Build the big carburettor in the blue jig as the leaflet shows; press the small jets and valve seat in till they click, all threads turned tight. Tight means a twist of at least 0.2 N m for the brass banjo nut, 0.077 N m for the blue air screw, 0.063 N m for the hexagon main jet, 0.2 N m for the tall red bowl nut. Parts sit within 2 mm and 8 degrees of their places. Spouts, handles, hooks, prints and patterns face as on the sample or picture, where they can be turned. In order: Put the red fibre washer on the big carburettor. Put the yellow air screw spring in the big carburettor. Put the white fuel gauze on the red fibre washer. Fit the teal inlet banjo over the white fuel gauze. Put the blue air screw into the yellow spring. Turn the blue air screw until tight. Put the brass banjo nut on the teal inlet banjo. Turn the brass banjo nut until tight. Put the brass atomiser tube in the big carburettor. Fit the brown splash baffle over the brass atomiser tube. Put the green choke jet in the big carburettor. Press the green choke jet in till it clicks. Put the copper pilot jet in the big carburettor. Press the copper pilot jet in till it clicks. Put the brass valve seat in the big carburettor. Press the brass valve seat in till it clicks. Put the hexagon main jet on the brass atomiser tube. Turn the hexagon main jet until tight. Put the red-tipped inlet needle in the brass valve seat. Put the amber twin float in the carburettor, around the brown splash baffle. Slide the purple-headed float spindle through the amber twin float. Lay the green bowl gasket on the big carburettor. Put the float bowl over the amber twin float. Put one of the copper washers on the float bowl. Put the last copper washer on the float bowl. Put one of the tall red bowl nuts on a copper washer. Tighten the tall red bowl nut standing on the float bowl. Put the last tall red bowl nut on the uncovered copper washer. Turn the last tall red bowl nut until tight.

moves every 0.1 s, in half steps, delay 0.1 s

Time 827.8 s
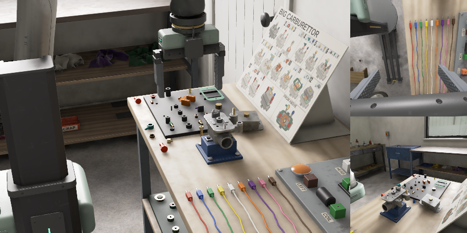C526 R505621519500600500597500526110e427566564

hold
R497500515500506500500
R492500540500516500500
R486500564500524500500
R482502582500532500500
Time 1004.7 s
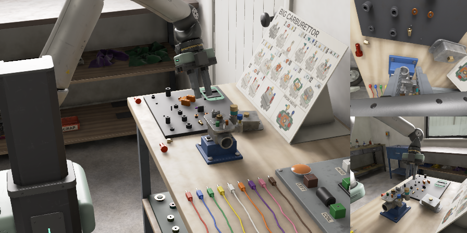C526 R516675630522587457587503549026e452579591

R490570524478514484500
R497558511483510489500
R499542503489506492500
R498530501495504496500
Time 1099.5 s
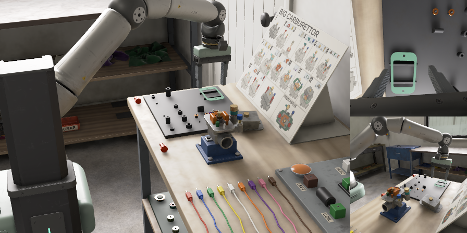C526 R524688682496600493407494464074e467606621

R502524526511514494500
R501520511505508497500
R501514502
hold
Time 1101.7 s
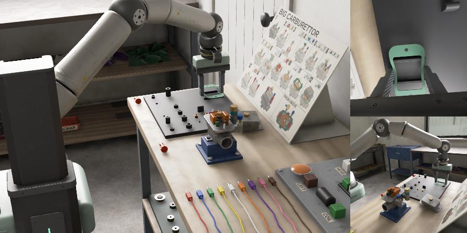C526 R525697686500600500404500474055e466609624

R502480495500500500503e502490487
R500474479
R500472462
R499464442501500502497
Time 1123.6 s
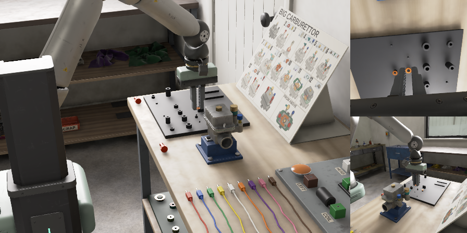C526 R513687641500600500404500474011e452580597

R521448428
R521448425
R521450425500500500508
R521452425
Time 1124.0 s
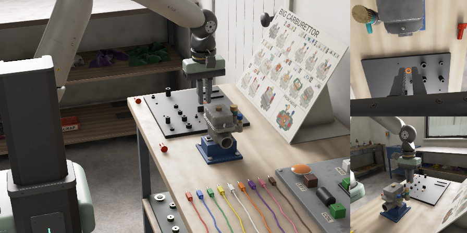C526 R517676625500600500404500474011e448575587

R520456431
R516470441
R512488455
R507506476
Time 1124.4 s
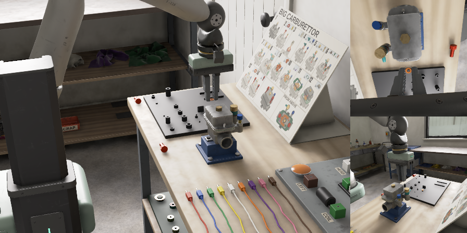C526 R521668611500600500404501474011e444572581

R503518494
R500520500
R500516500
hold
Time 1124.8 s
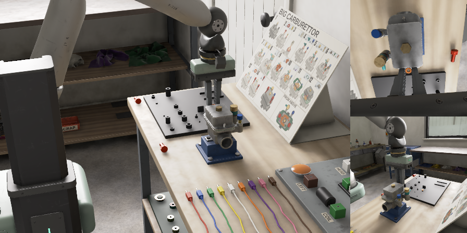C526 R522671609500600500404500474011e445573581

hold
hold
R498504501
R498510501
R500510500
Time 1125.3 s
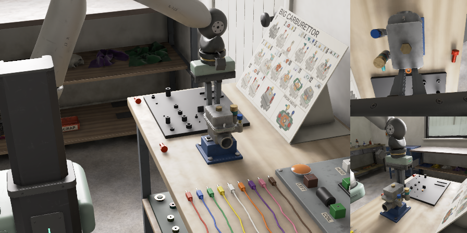C526 R522672609500600500404500474011e445573581

R500506500
R500504500
R500506500
R500506500
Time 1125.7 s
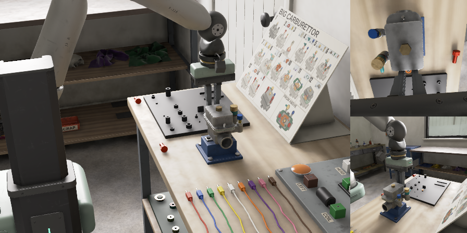C526 R522673609500600500404500474011e446573581

R500506500
hold
hold
hold
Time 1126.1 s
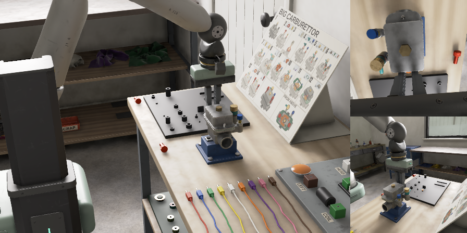C526 R522675609500600500404500474011e446573581

R500502500
R500504500
R500506500
hold
hold
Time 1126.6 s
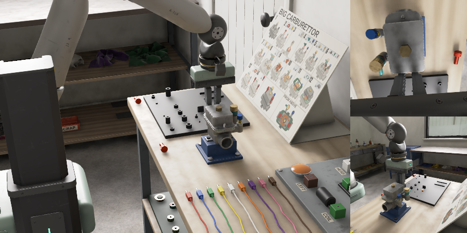C526 R522675609500600500404500474011e447574581

R500500500500500500510
R500500500500500500506
R500498500
hold
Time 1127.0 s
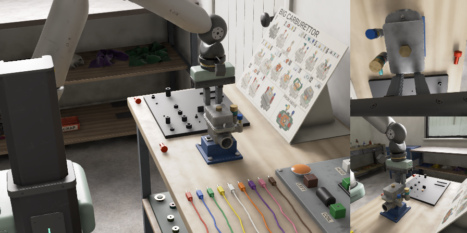C526 R522675609500600500404500474017e447574581

hold
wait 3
R500490500
R500476500
R500464500
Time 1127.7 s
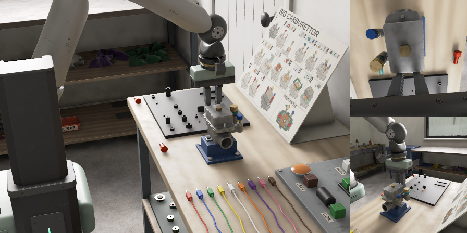C526 R522674609500600500404500474017e446573581

R499460503500498500500
R498474517500484500500e499498494
R497496533500470500500
R499512541500464500500
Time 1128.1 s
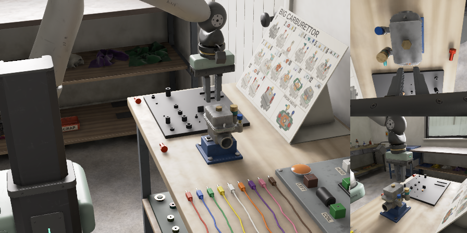C526 R521667611500600500405501469017e444572580

R496518543500462500509
R495522541500462500500
R497524540500464500500
R497524542500464500500
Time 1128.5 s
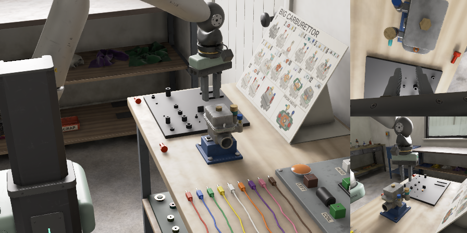C526 R521671620500600500417500444026e447574583

R497524540500464500500
R497526540500462500500
R497524540500462500500
R497524540500464500500
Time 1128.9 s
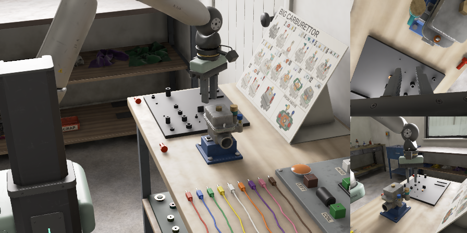C526 R520676629500600500437500423026e451577586

R497524540500464500500
R497526540500464500500
R497526540500464500500e524518510
R497526538500462500500
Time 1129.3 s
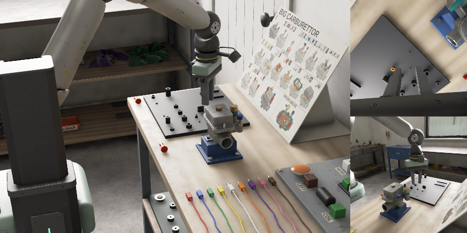C526 R519682638500600500461500408026e456580590

R496526536501464502500
R495528537500464500500
R496530531502466499500
R500528521502476499500
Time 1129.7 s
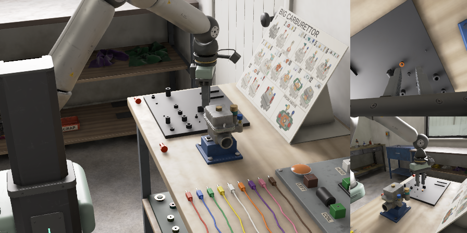C526 R518688646500600500488500401026e461584593

R499524507500488500500
R499514503500494500500
hold
hold
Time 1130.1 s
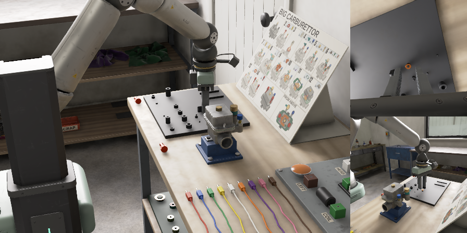C526 R518693649500600500501500400026e463586595

hold
R500510500
R500520500
R500520500
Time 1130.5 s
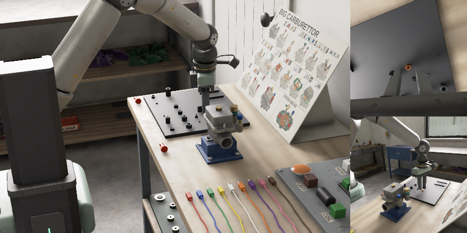C526 R518694649500600500501500400026e464587595

R500512500
R500506500
hold
hold
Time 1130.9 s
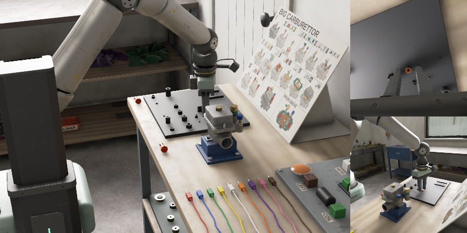C526 R518697649500600500501500400026e465588596

R500500500500500500497
hold
R500500500500500500497
hold
R500500500500500500497
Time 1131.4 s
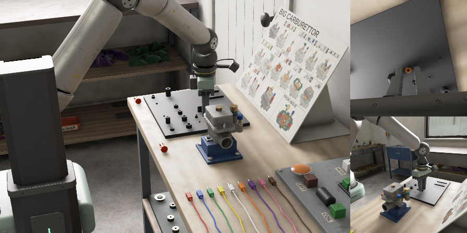C526 R518697649500600500501500400020e465588596

hold
R500500500500500500497
hold
R500500500500500500497
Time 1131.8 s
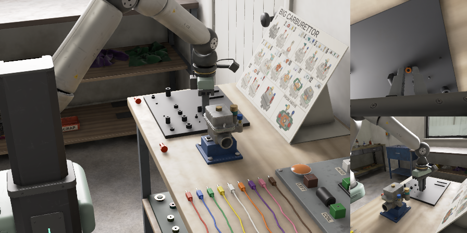C526 R518697649500600500501500400014e465588596

hold
R500500500500500500497
hold
hold
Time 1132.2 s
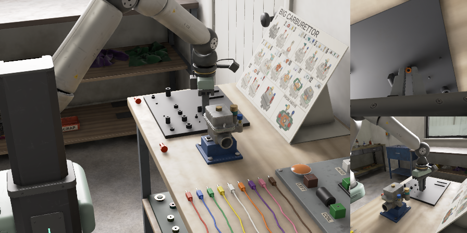C526 R518697649500600500501500400010e465588596

hold
R500492500
R500480500500498500500
R500464500500488500500
R501452497500476500500
R501444493500466500500
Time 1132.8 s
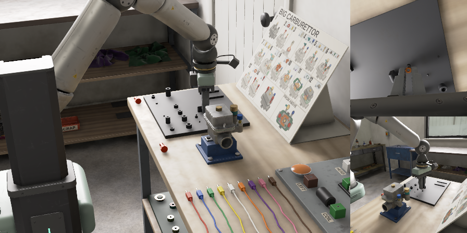C526 R518692649500600500504500400010e463586595

R501442488500464500500
R502442483500462500500e489482470
R506444477500462500500e489484467
R505450468500462500500
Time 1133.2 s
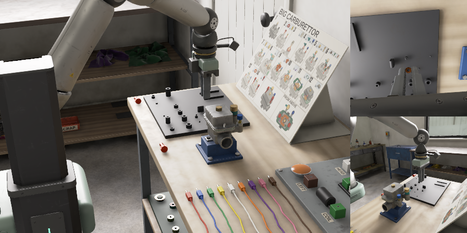C526 R518680646500600500531500405010e460582589

R504454461498464501500
R507462453498464501500
R510472447500462500500
R508480443500462500500
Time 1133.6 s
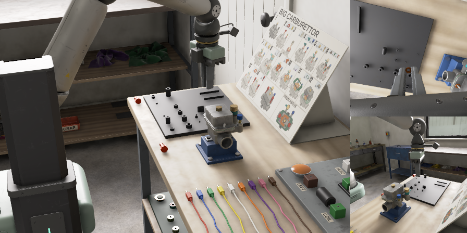C526 R520669638500600500556500417010e456578582

R509484441500464500500
R511488440500464500500
R511488440500462500500
R509488441498462501500
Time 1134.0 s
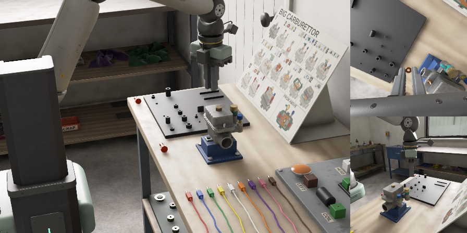C526 R522666625500600500577500437010e453576576

R508488439498462501500e490492469
R509488441500462500500
R511488440500462500500
R509488441500462500500
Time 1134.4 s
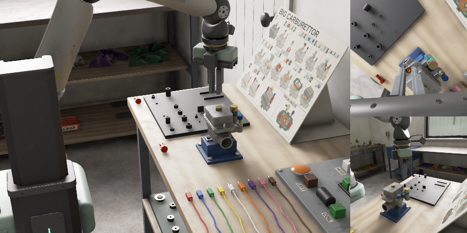C526 R524663612500600500592500462010e450574569

R508488439500464500500
R508490439500464500500
R509494441498462501500
R509504441498462501500
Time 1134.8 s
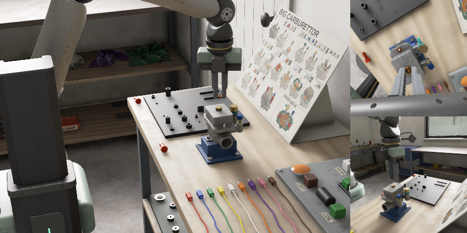C526 R526661598500600500599500489010e447572565

R509514445500462500500
R508530460500464500500
R505542475500468500500e516508478
R502540487500480500500
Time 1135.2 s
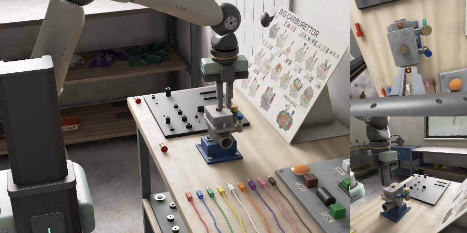C526 R528664587500600500598500518010e448573561

R502528495
R500518500
R500514500
hold
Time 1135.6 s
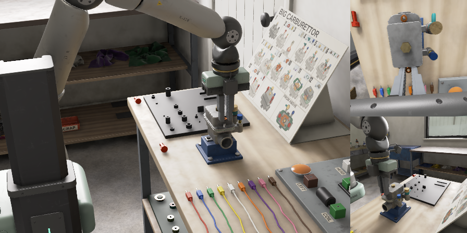C526 R528670585500600500596500526010e451574558

hold
hold
R500504500
R500510500
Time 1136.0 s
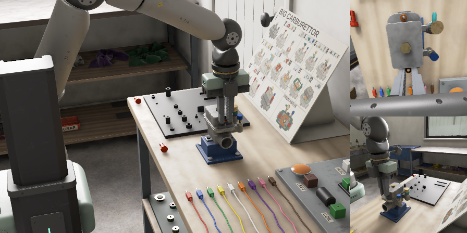C526 R528672585500600500596500526010e451575558

R500510500
R500506500
R500506500
R500506500
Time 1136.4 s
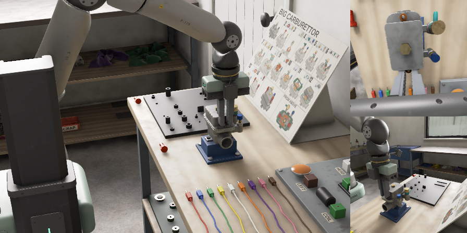C526 R528673585500600500596500526010e452575558

R500506500
R500504500
R500504500
hold
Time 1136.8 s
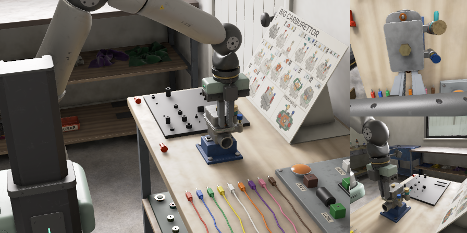C526 R528674585500600500596500526010e452575558

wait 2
R500502500
R500504500
R500504500
R500504500
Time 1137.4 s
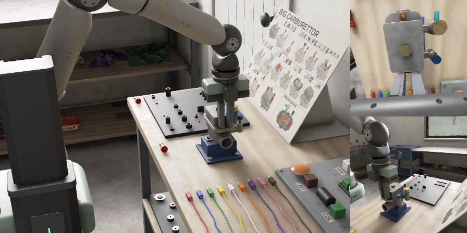C526 R528675585500600500596500526010e453575558

hold
R500500500502500499507
hold
R500498500500500500500
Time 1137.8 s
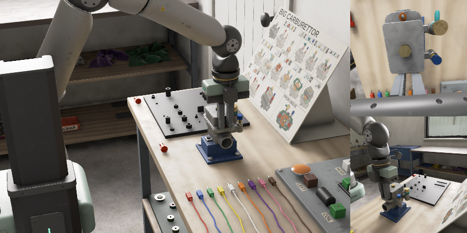C526 R528675585500600501597500526017e452575558

R500498500
hold
hold
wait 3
R500490500
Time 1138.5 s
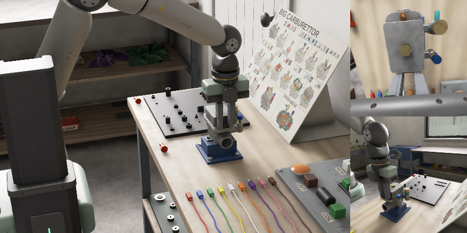C526 R528675585500600500596500526017e452575558

R500478500
R500466500
R496458502502500499500
R480444509513500502500
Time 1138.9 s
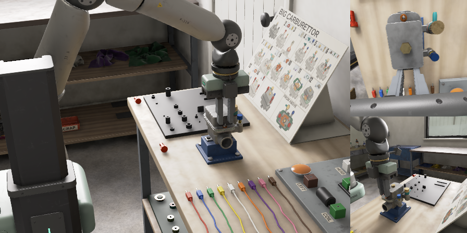C526 R528671585500600500596500526017e450574558

R459440517523500506500
R434474526530500509500
R414516534532502510516
R408538535532502510500
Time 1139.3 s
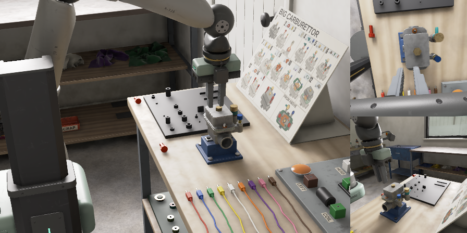C526 R520661589497599515597499526017e440570559

R408546535532500508500
R414552534532500508500
R418558532530502509500
R430566526530502509500e515506474
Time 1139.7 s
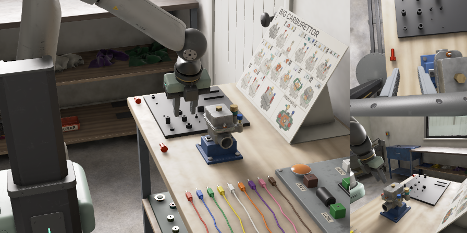C526 R500671597491592539597499525033e431567561

R445572520529500507500e542516451
R467564511524500507500e555524446
R483554507516500505500e555526450
R495540503510500502500e543522466
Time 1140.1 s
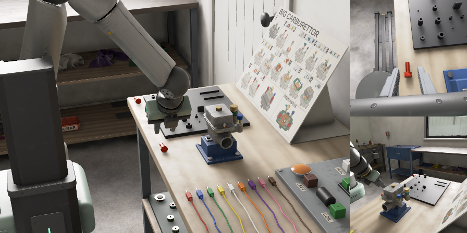C526 R487686601486581557597500524033e438570552

R498526501505500502500e529514482
R498514501
hold
hold
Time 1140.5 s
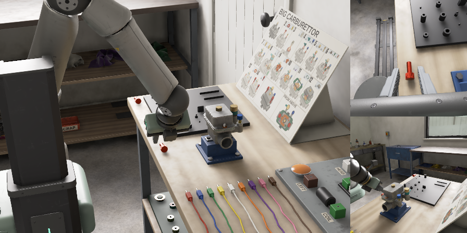C526 R487692602485578561597500524033e445574547

hold
R502516499e516506501
R502532499e531512499
R501530502e529514496
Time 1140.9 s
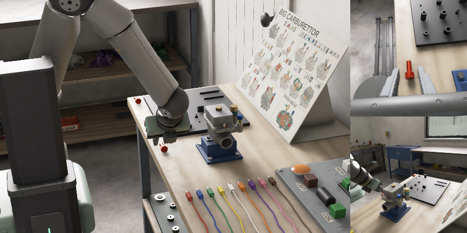C526 R487695602485578561597500524033e446574547

R500520500e520512494
R500514500e511508499
R500510500e507504505
hold
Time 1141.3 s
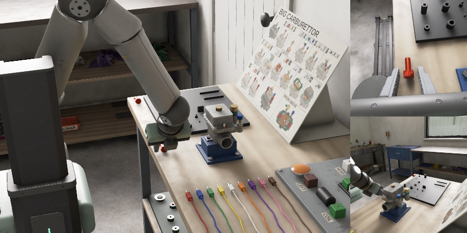C526 R487699602485578561597500524033e451577546

hold
hold
R500500500500500500496
hold
R500500500500500500496
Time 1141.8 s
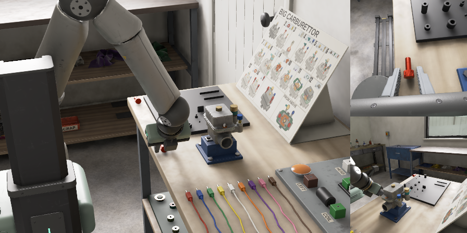C526 R487699602485578561597500524029e451577547

hold
R500500500500500500496
hold
R500500500500500500496
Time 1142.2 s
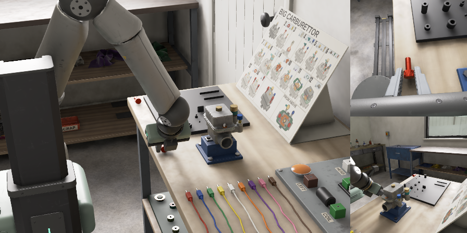C526 R487699602485578561597500524021e451577547

hold
R500500500500500500496
hold
R500500500500500500496
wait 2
R502490499497500499500
R502478499493500499500
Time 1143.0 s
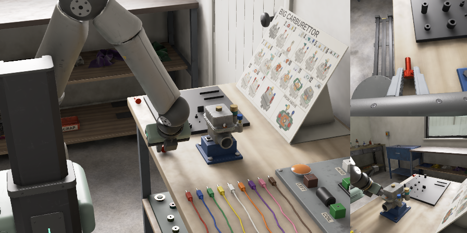C526 R487699602485578561597500524018e451577547

R505466502481502499500
R511458503471504497500
R518452504465506494500
R524454503463506495500
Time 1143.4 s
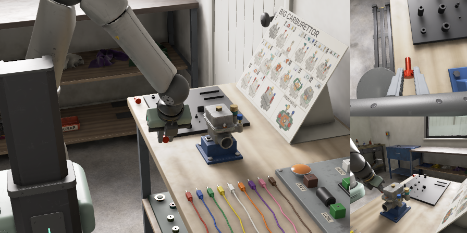C526 R489691602488587547598502522018e442571556

R528456506463504495500
R531458506464504496500
R532460505464506496500
R535462506463506495500
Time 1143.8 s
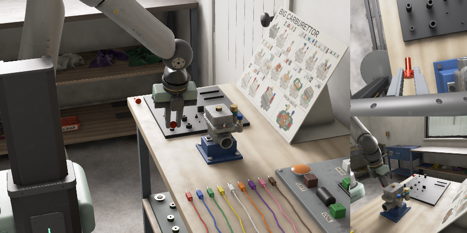C526 R495681603492597522598504518018e433568566

R535462506463506495500
R535462506461506496500
R535464506461506496500
R535464506463506495500
